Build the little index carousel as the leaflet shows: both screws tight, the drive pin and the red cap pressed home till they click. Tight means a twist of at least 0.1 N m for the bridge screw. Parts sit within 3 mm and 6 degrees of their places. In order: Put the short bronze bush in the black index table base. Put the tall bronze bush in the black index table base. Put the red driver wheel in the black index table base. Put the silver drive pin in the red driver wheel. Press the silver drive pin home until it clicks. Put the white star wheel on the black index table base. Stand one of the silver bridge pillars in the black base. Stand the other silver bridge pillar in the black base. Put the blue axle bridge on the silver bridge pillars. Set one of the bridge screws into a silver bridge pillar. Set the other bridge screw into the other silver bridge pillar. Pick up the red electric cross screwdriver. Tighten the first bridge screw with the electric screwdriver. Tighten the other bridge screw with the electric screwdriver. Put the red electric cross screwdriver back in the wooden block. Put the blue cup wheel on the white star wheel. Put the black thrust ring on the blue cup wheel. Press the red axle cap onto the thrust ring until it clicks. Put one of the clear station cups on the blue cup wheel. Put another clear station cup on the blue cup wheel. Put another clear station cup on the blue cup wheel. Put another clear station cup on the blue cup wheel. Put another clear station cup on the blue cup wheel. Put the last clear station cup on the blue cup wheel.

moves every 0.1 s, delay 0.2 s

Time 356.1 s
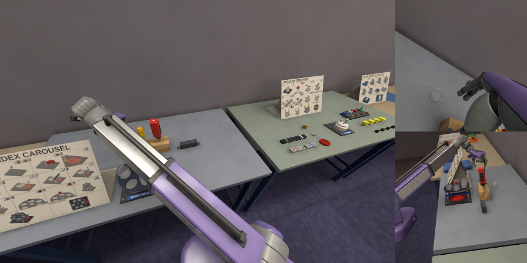C541 R396615376500600500495500600060t515510622i524585623m506585623r491531578l482532570e421573335

R490512534501503501500
R490525534501503501500
R492537529m500501500
R494545521501501500500
R497548511
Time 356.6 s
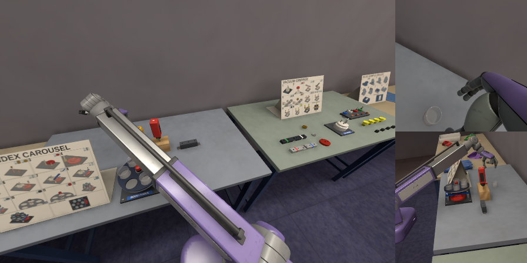C541 R388623396499600500501500600060t515510622i524585623m506585623r491531578l482532570e412577352

R499546504
R501537501
R502524500
R501513499
R501504499
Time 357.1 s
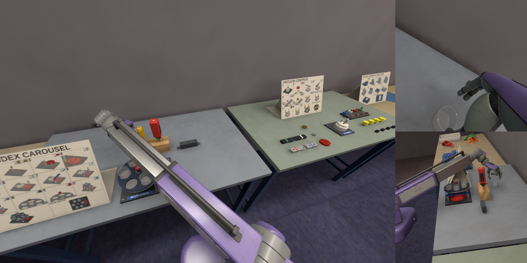C542 R387645401500600500502500600061t515510622i524585623m507586623r491531578l482532570e410597357

hold
R501498499500501500500
hold
hold
R501502500
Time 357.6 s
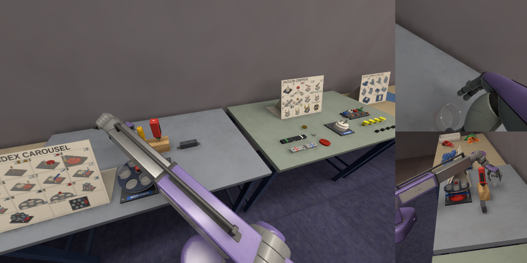C542 R387648401500600500503500600061t515510622i524585623m507586623r491531578l482532570e410601357

R501506499t500501500m500499500
R501511499t500504500
R501514499499500500500t500506499i499499500m500497499r500499496l501500498
R501513500t500501500m500499500r500500499l500500501
R501508500t500502500m500498500l500500501
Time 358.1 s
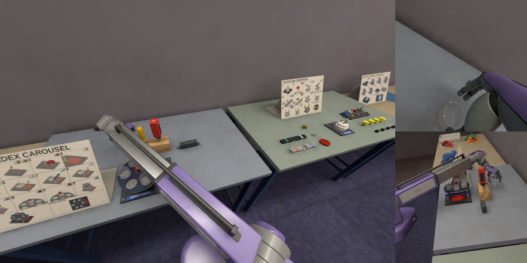C541 R387651400500600500503500600059t515512622i524585623m506585623r491531578l482532570e410603357

R501503499t500503500i500499500m500498500r500499497l501500498
Rt500498500m500501500r500500501l500501501
Rm500501500r500500501
Rt499500500i500499500m500497500
Rt500503500i500497500m500495500
